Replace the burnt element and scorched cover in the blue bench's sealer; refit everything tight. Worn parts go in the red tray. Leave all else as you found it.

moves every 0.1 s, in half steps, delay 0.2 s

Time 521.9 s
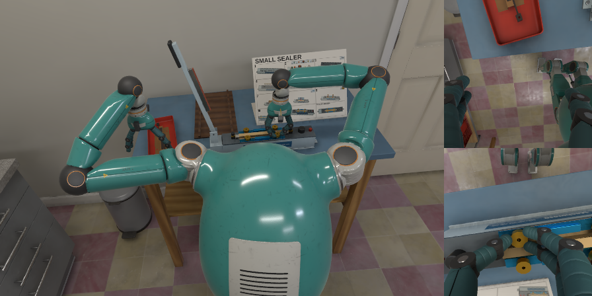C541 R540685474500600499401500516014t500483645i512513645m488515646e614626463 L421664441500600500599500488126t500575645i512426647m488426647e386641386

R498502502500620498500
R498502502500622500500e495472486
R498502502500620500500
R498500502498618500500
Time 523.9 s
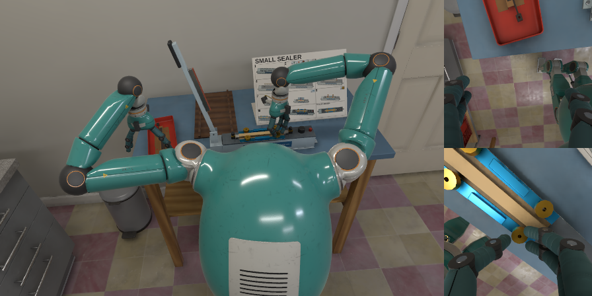C541 R540683474501600500562500579019t500481645i512517646m488518647e611612456 L421664441500600500599500488126t500575645i512426647m488426647e386641386

R502502500502380500500e505526514
R500502500500380500500t500503499i500498500m500497499
R500500500500380500500t500502500i500498500m500498500
R500500500502380502500t500503499i500497499m500497499e505524512
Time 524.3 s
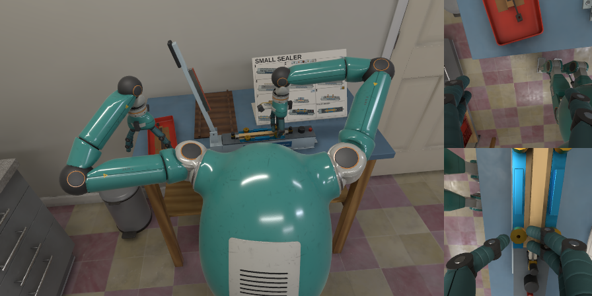C541 R540683475500600500478500598022t500480645i512519647m488519647e613617459 L421664441500600500599500488126t500575645i512426647m488426647e386641386

R502500502502382502500t500500501i500499500m500499501
R500500502500380500500t500502499i500497499m500498499
R500502502500380500500t500499500i500501500m500501500e499524512
R500500500502380500500t500499500m500501500
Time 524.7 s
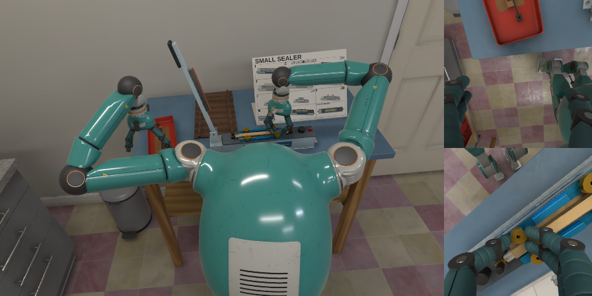C541 R540683475500600500410500544017t500482645i512517646m488517646e614623462 L421664441500600500599500488126t500575645i512426647m488426647e386641386

R500500500502382502500t500499501i500501501m500501501
R500500500500380502500e499522510
R498500502500380500500
R498500502502380500500
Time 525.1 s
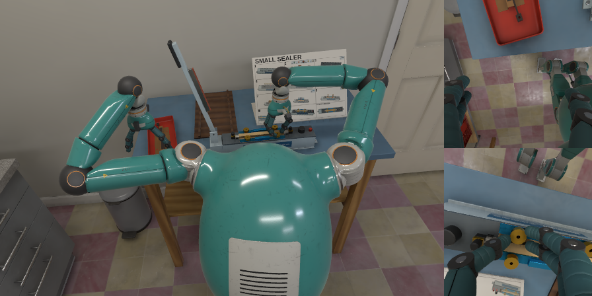C541 R540683475500600500405500468018t500482645i512517646m488517646e614629465 L421664441500600500599500488126t500575645i512426647m488426647e386641386

R498502500502382502500e499526510
R498500500500382502500
R500500500500380500500
R498502500502380502500e497522508
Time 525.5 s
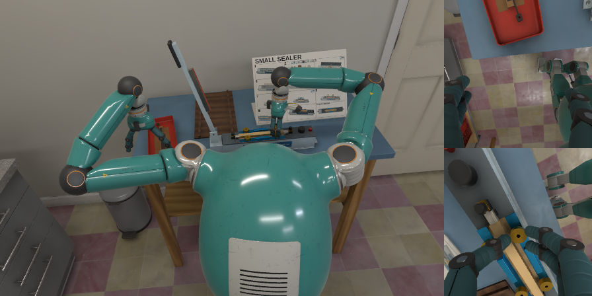C541 R539683475500600500475500403018t500482645i512517647m488517647e614634467 L421664441500600500599500488126t500575645i512426647m488426647e386641386

R498502500502380502500
R500500498502380500500
R500502498500388500500i500499500m500499500e495522508
R498508500500430500500t500504499i500496499m500497499
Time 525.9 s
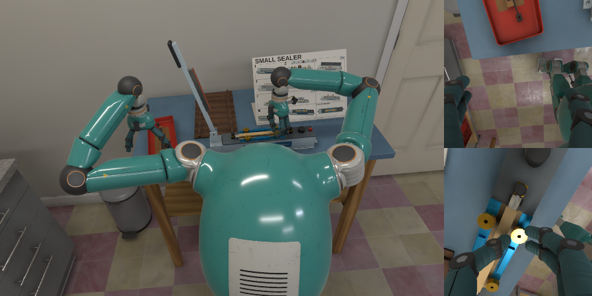C541 R539683475500600500560500420018t500482645i512517647m488517647e613639469 L421664441500600500599500488126t500575645i512426647m488426647e386642386

R498512500500474500500t500503500i500496500m500496500
R500510500t500502499i500498499m500498499
Rt500504499i500495499m500497499
Rt500504498i500495498
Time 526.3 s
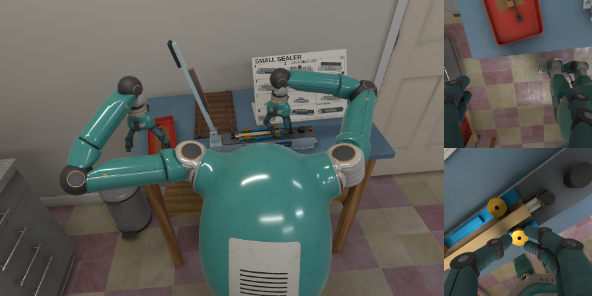C541 R539684475501600500588499452015t500483645i512516647m488515647e612643471 L421664441500600500599500488126t500575645i512426647m488426647e386642386

R500506500500510500500
R500506500500550500500
R500506500498596500500
R500504500498618500500e505478492
R500504500498620498500
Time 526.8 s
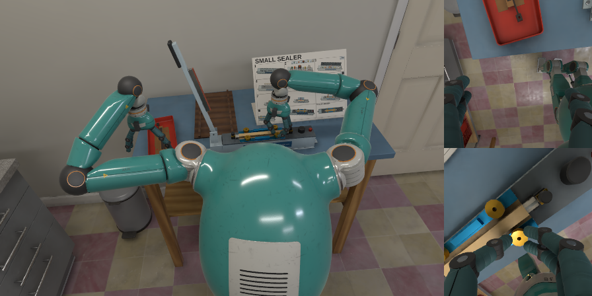C541 R539685475501600500585500447014t500484645i512516646m488515646e612643470 L421664441500600500599500488126t500575645i512426647m488426647e386642386

R500506500500622498500
R502504500500624500500e507472487
R502504500498624500500
R500504500498622500500
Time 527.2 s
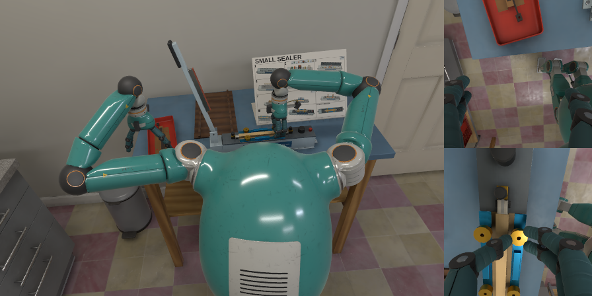C541 R539685475501600500506500400014t500483645i512515646m488515646e613638469 L421664441500600500599500488126t500575645i512426647m488426647e386641386

R500504500498622498500
R500504498498622498500e501474490
R500504498498622500500
R500504498500622500500
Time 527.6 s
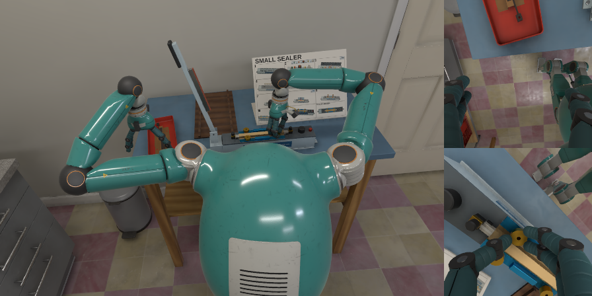C541 R540685475500600500426500433014t500483645i512515646m488515646e614633467 L421664441500600500599500488126t500575645i512426647m488426647e386641386

R500504498498622500500i500497500e501474488
R500504498498624500500
R500504498498622498500
R500504498498622498500e497474488
